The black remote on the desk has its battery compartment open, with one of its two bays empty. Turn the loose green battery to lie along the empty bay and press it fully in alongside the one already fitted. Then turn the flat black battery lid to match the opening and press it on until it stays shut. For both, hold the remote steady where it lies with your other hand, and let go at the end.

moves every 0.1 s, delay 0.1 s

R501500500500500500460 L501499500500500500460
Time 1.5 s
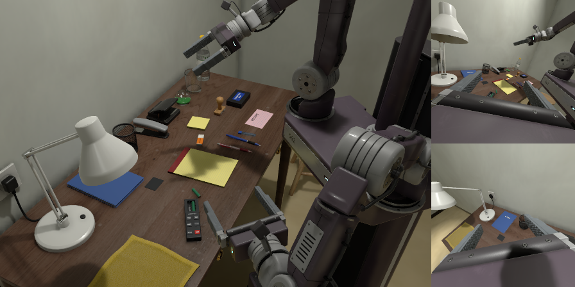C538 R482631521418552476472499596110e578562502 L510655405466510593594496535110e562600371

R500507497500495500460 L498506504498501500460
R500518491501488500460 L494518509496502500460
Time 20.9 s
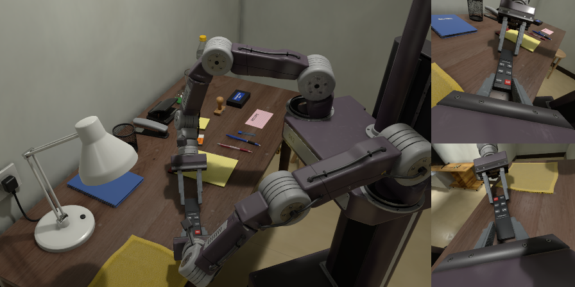C538 R484722462508563423401500490052e504621513 L486725439492554584599500510043e538647396

hold
hold
R501495500
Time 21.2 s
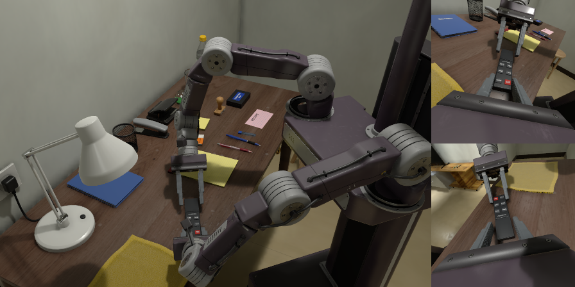C538 R484722462508563423401501490052e504621513 L486725439492554584599500510043e538647396

R501492500500499500476
hold
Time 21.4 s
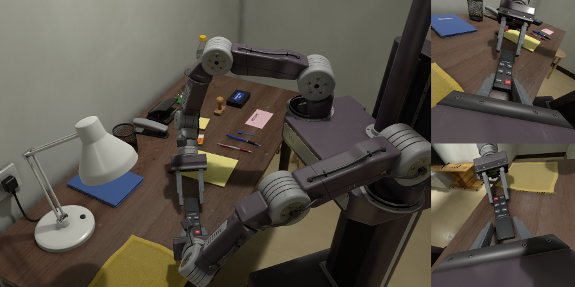C538 R484721462508563423401501490052e504620513 L486725439492554584599500510043e538647396

R501497499
hold
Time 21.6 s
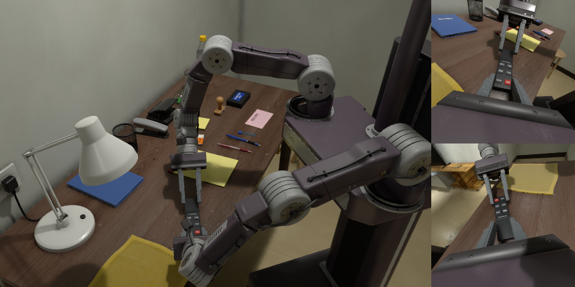C538 R484720462509563423401501489028e504619512 L486725439492554584599500510043e538647396

R501499500
R501502500
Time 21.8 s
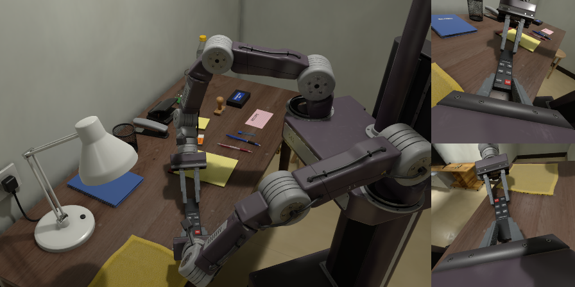C538 R484720462509563423401501489028e504619512 L486725439492554584599500510043e538647396

R501505500
R501504500
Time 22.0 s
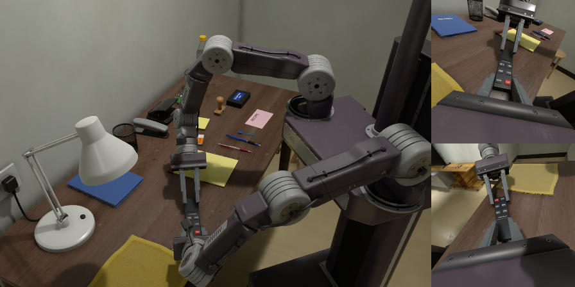C538 R484720462509563423401501489028e504620512 L486725439492554584599500510043e538647396

hold
hold
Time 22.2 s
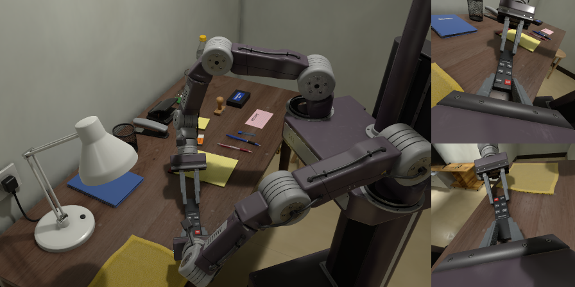C538 R483721462509563422401500489028e504620513 L486725439492554584599500510043e538647396

hold
R501502500
R501504500
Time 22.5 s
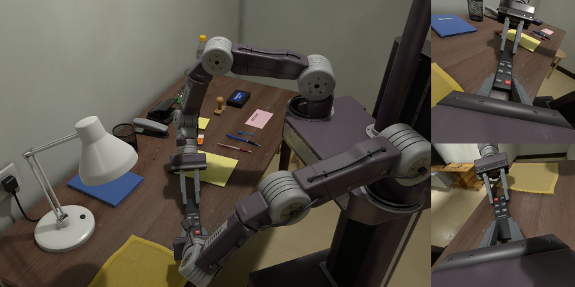C538 R483721462509562422401500489028e504621513 L486725439492554584599500510043e538647396

R502505500
R502507499
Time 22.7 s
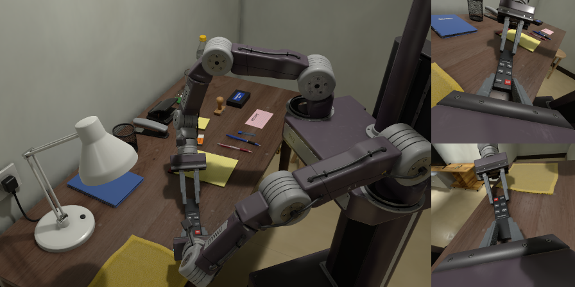C538 R483721462509562422401500489028e504621513 L486725439491554584599500511043e538647396

hold
hold
